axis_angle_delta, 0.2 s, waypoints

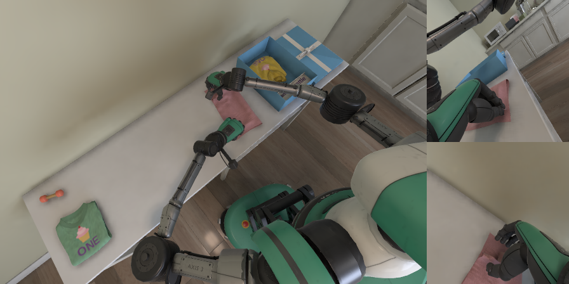R 677 75 36, 2 -1 -100, 98 17 2, 51, tips 15 15 125, 21 80 125, 4 82 125, -12 79 121, -28 80 109. L 467 65 21, 13 -36 -92, -33 86 -39, 0, tips 14 -43 125, 22 -50 126, 4 -49 126, -12 -47 122, -28 -49 109. Base. Camera 236 293 759, 30 -15 -94, -42 -91 1

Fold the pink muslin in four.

right position: -0.6 -0.8 0.2; rotation: -0.13 0.50 0.86 0.5; gripper: 4.3; thumb: 0.0 0.4 0.0; index: 0.0 -0.4 0.0; middle: 0.0 -0.5 0.0; ring: 0.0 -0.4 0.0; little: 0.0 -0.4 0.0
left position: 0.0 -0.1 0.0; rotation: 0.55 0.80 0.24 0.4; gripper: 0.0; thumb: 0.2 -1.6 -0.5; index: -0.2 1.0 -0.3; middle: 0.0 0.5 -0.2; ring: 0.0 -0.1 0.0; little: 0.0 -0.1 0.0
base: 0.0 0.0 0.0
